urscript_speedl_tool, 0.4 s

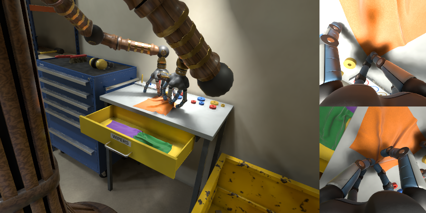R 104 424 1025, -16 98 13, 63 0 78, 0, tips 0 -2 178, 45 0 179, 0 17 176, -44 0 179. L 37 460 1230, 1 100 0, -41 0 -91, 0, tips 0 3 181, 116 0 177, -1 -9 181, -115 0 177. Base. Camera 1342, 3 41 91, 100 -8 0

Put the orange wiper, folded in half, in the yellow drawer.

speedl(in_tool([0.000, 0.000, 0.000, 0.00, 0.00, 0.00]), a=5) # right
rq_move(255) # right
set_thumb([0.000, 0.000, 0.000]) # right
set_index([0.000, 0.000, 0.000]) # right
set_middle([0.000, 0.000, 0.000]) # right
set_ring([0.000, 0.000, 0.000]) # right
speedl(in_tool([-0.003, 0.008, -0.033, 0.00, 0.00, 0.00]), a=5) # left
rq_move(255) # left
set_thumb([0.000, 0.000, 0.000]) # left
set_index([0.000, 0.000, 0.000]) # left
set_middle([0.000, 0.000, 0.000]) # left
set_ring([0.000, 0.000, 0.000]) # left
set_base([0.000, 0.000, 0.000])
